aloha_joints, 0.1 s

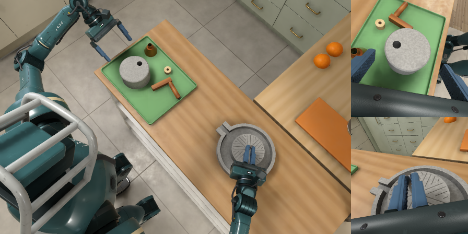R joints 53 64 -66 103 -94 13 -14, 575 -209 1000, 72 61 -33, 64 -77 -1, 9. L joints 6 62 19 98 -73 100 -61, 396 391 1039, 20 -68 -71, -96 -28 0, 110. Torso joints 420. Base. Camera 233 -226 1971, 19 26 -95, 82 -57 1
[0.110, 1.082, 0.335, 1.714, -1.282, 1.739, -1.070, 1.00, 0.918, 1.117, -1.157, 1.803, -1.636, 0.225, -0.242, 0.08, 0.420, 0.000, 0.000, 0.000]

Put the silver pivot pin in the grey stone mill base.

[0.110, 1.082, 0.335, 1.714, -1.282, 1.739, -1.070, 1.00, 0.778, 1.100, -1.036, 1.787, -1.312, 0.156, -0.640, 0.00, 0.420, 0.000, 0.000, 0.000]
